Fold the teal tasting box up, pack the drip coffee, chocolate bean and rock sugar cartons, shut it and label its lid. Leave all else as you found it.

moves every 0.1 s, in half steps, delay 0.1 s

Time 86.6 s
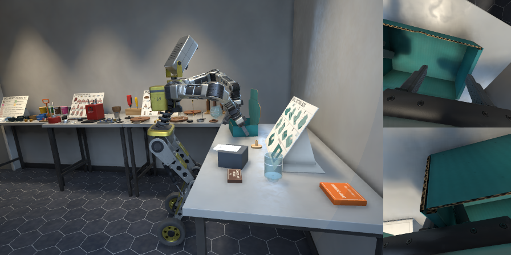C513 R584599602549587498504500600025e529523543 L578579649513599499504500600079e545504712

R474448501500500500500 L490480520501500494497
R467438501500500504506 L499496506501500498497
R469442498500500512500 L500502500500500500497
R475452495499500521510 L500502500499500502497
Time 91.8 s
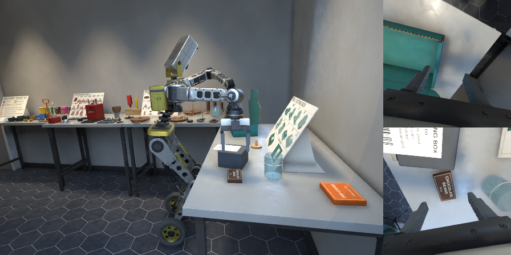C513 R539578464497599483599500485084e482520515 L577574668518598499504500600070e538500731

R496582488
R497574489
R498556492
R498546492
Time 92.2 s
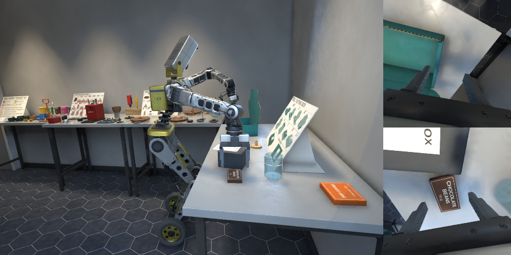C513 R538594461497599483599500484087e486523516 L577574668518598499504500600070e538500731

R498540492
R500524496
hold
hold
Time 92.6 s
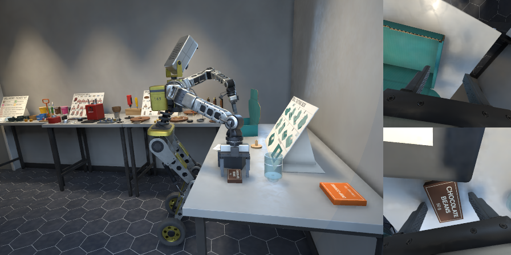C513 R537602460497599483599500484087e489526517 L577574668518598499504500600070e538500731

R500500500500500500460
R500500500500500500460
R500500500500500500460
R500500500500500500460
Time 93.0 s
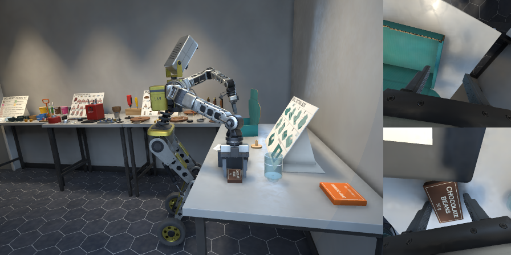C513 R537602460497599483599500484055e489526517 L577574668518598499504500600070e538500731

R500500500500500500490
R500500500500500500490
R500500500500500500490
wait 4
R500484500
R500462500
R500434500
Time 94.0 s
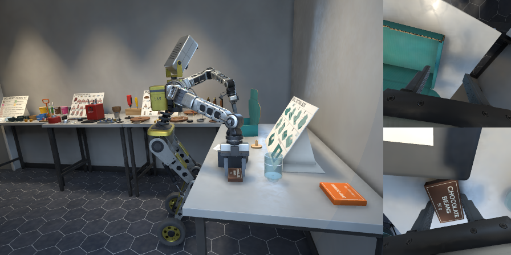C513 R537600460497599483599500484055e489526517 L577575668518598499504500600070e538500731

R501414503
R504408509500498500500
R507416520500494500500
R513440545499486502500
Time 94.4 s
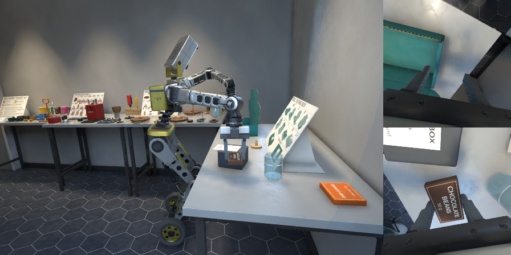C513 R538582461498599483599500485055e483522515 L577574668518598499504500600070e538500731

R521466571499478502500
R528486589502472501500
R531498600502468501500
R532504606502468501500
